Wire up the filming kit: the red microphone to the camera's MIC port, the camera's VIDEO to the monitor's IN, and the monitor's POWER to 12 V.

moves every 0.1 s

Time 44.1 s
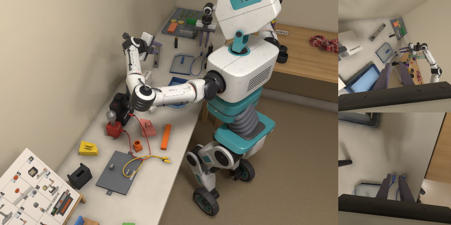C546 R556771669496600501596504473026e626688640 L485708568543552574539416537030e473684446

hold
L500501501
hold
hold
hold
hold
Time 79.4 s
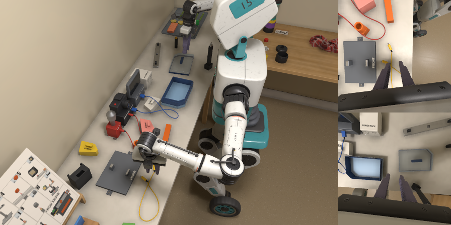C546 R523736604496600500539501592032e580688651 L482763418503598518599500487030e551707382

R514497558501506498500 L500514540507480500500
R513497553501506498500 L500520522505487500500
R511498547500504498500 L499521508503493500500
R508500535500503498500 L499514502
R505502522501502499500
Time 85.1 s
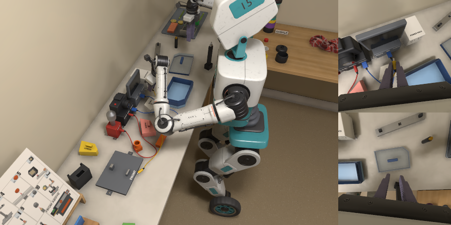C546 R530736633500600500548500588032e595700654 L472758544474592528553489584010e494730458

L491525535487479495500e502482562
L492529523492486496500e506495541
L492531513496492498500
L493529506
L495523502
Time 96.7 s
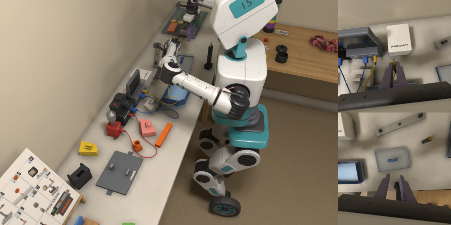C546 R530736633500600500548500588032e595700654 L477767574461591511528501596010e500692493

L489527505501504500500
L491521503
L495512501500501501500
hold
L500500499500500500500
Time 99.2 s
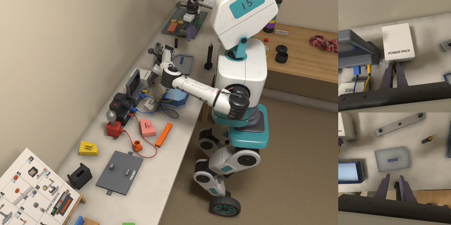C546 R530736633500600500548500588032e595701654 L470777577462591513532500595010e500699495

L500500499
L501500499500500500500
hold
hold
L501500499500499500520
hold
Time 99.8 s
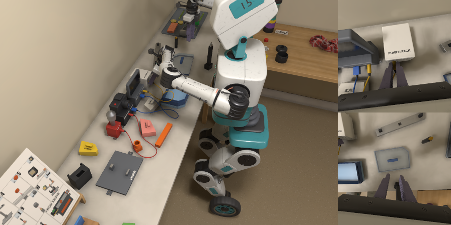C546 R530736633500600500548500588032e595701654 L470777577461591513531499595010e500699495

hold
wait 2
L501500499
hold
hold
L500499500
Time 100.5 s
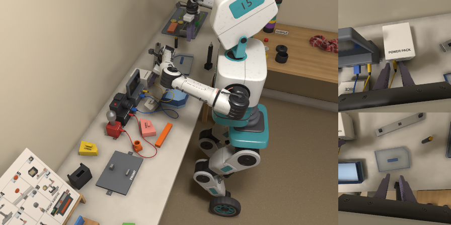C546 R530736633500600500548500588032e595701654 L470777577461591513531500595030e500699494

L503492499
L508483498e500486496
L513472496e500479494
L518465494e500477491
L524462492e501475491
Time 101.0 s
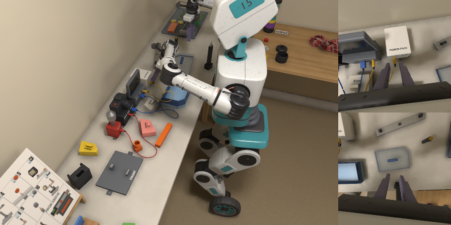C546 R530736633500600500548500588032e595701654 L476765575461591513531499595030e500691492

L528462490e503473491
L530465490
L529469490
L523476492
L515484495
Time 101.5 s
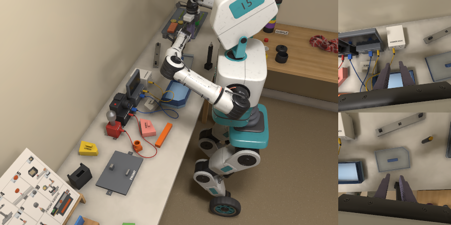C546 R530736633500600500548500588032e595701654 L491747570461591513531499595030e502679488

L508492498
L502498499
hold
hold
hold
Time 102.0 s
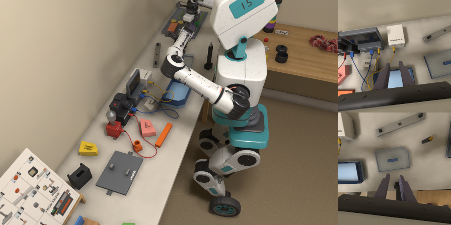C546 R530736633500600500548500588032e595701654 L493745569461591513531500595030e502678487

hold
hold
hold
hold
hold
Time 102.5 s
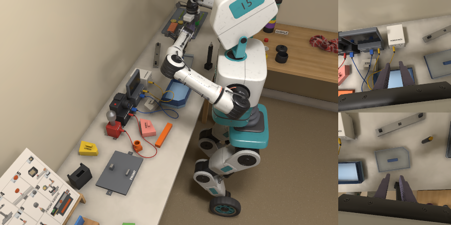C546 R530736633500600500548500588032e595701654 L493745569461591513531500595030e502678487

done
